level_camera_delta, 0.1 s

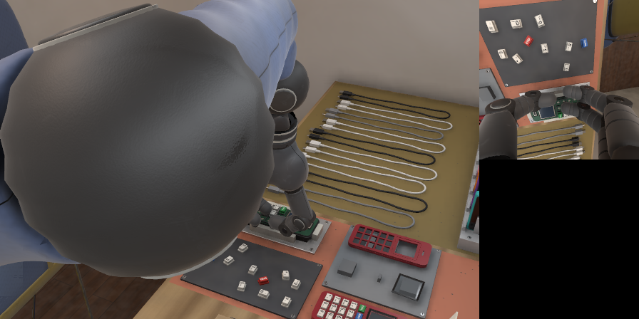R 50 536 696, -1 98 18, -80 -12 59, 8, tips 0 -16 159, 15 15 160, -15 14 160. Camera 573, 0 52 86, 100 -1 0

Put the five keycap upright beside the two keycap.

R479499443488488499499t500500500i500500500m500500500
